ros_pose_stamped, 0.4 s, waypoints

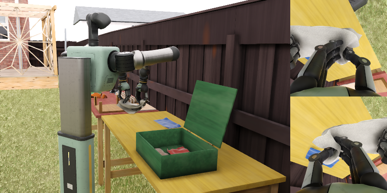R 473 -81 221, -1 12 -99, -17 98 12, 0, tips 0 -14 145, 23 -4 144, 0 3 148, -23 -4 145. L 448 48 221, 2 -12 -99, -18 98 -12, 1, tips 0 17 145, 23 2 145, 0 -2 147, -23 2 146. Base. Camera -1222 -1206 634, 83 53 -18, 54 -84 1
right_pose: {position: {x: 0.4734, y: -0.0811, z: 0.2213}, orientation: {x: 0.086, y: -0.995, z: -0.060, w: 0.002}}
right_gripper: {position: 0.0000}
right_thumb: {thumb_x: 0.0000, thumb_y: -0.0137, thumb_z: 0.1448}
right_index: {index_x: 0.0230, index_y: -0.0037, index_z: 0.1444}
right_middle: {middle_x: 0.0000, middle_y: 0.0032, middle_z: 0.1476}
right_ring: {ring_x: -0.0230, ring_y: -0.0036, ring_z: 0.1450}
left_pose: {position: {x: 0.4477, y: 0.0485, z: 0.2207}, orientation: {x: -0.092, y: 0.994, z: -0.060, w: 0.005}}
left_gripper: {position: 0.0011}
left_thumb: {thumb_x: 0.0000, thumb_y: 0.0172, thumb_z: 0.1446}
left_index: {index_x: 0.0230, index_y: 0.0022, index_z: 0.1454}
left_middle: {middle_x: 0.0000, middle_y: -0.0016, middle_z: 0.1470}
left_ring: {ring_x: -0.0230, ring_y: 0.0020, ring_z: 0.1457}
base: {forward: 0.0000, left: 0.0000, turn_left: 0.000}

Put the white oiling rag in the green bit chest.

right_pose: {position: {x: 0.4522, y: -0.0967, z: 0.2581}, orientation: {x: -0.013, y: -0.998, z: -0.060, w: -0.003}}
right_thumb: {thumb_x: 0.0000, thumb_y: -0.0061, thumb_z: 0.1417}
right_index: {index_x: 0.0230, index_y: -0.0043, index_z: 0.1442}
right_middle: {middle_x: 0.0000, middle_y: -0.0050, middle_z: 0.1446}
right_ring: {ring_x: -0.0230, ring_y: -0.0047, ring_z: 0.1449}
left_pose: {position: {x: 0.4514, y: 0.0347, z: 0.2577}, orientation: {x: 0.006, y: 0.998, z: -0.060, w: -0.002}}
left_gripper: {position: 0.0001}
left_thumb: {thumb_x: 0.0000, thumb_y: 0.0089, thumb_z: 0.1414}
left_index: {index_x: 0.0230, index_y: 0.0037, index_z: 0.1446}
left_middle: {middle_x: 0.0000, middle_y: 0.0037, middle_z: 0.1450}
left_ring: {ring_x: -0.0230, ring_y: 0.0041, ring_z: 0.1445}
base: {forward: 0.0000, left: 0.0001, turn_left: 0.000}
